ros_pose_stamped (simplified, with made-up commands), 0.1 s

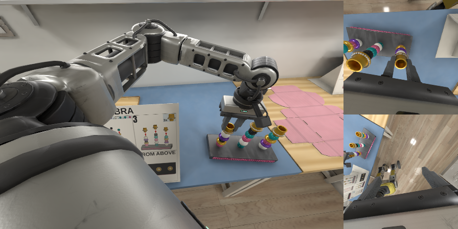R 346 -312 523, 0 0 -100, 0 -100 0, 110. L 431 90 159, 0 0 -100, -57 82 0, 28. Base. Head 44 48. Camera 97 56 516, 48 47 -74, 70 -72 0
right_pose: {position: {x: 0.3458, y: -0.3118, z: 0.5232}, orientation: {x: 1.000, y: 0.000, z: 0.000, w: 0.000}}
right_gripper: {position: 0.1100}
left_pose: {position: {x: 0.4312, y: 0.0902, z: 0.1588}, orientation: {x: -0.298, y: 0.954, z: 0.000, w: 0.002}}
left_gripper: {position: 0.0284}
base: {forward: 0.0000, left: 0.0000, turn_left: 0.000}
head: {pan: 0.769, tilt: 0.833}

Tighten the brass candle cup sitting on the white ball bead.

right_pose: {position: {x: 0.3459, y: -0.3124, z: 0.5229}, orientation: {x: 1.000, y: 0.000, z: 0.000, w: 0.000}}
left_pose: {position: {x: 0.4312, y: 0.0895, z: 0.1588}, orientation: {x: -0.068, y: 0.998, z: 0.001, w: 0.000}}
left_gripper: {position: 0.0184}
base: {forward: -0.0001, left: 0.0000, turn_left: 0.000}
head: {pan: 0.767, tilt: 0.832}
